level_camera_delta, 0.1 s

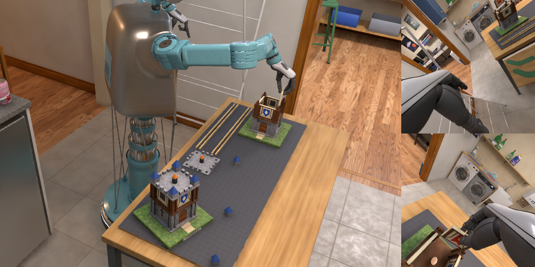R 415 815 1529, 0 100 1, 92 1 -39, 3, tips 14 38 125, 25 55 126, 6 57 125. L -53 825 2112, 0 100 0, -100 0 7, 64, tips 15 8 124, 15 -100 126, 6 -43 74. Base. Camera 1059, 4 57 82, 100 -7 0

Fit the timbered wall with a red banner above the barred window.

R504508498499507500497t504514496i497491497m499495497 L500500500500500500499t500499500i500498500m500500500
